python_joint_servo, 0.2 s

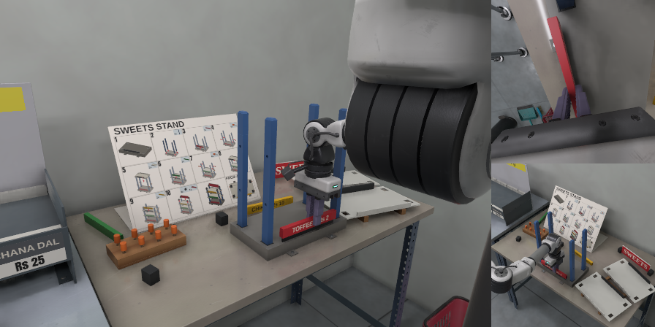R joints 89 82 -100 99 -99 81 -79, 635 -318 62, 0 1 -100, 100 0 0, 11. Torso joints 664. Base. Camera 106 278 457, 77 -56 -31, -58 -81 1
arm.servo_j([1.553, 1.424, -1.751, 1.720, -1.734, 1.416, -1.377])
arm.gripper.move(0.011)
torso.move(0.664)
base.move(0.000, 0.000, 0.000)

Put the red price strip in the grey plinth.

arm.servo_j([1.551, 1.416, -1.765, 1.714, -1.747, 1.406, -1.376])
arm.gripper.move(0.000)
